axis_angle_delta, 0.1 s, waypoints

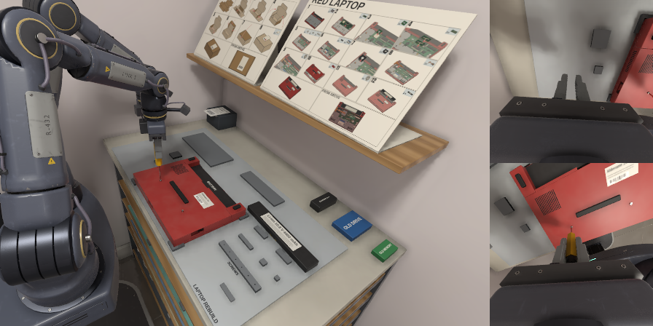R 368 87 153, 0 0 -100, -29 -96 0, 16. L 420 323 103, 0 0 -100, 0 -100 0, 15. Base. Camera 134 -632 620, 53 64 -55, 81 -58 10

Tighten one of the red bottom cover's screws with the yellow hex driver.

right position: 0.0 0.0 0.0; rotation: 0.00 0.00 1.00 17.9; gripper: 0.0
left position: 0.1 -0.1 0.0; rotation: -0.97 0.01 0.25 0.2
base: 0.0 0.0 0.0
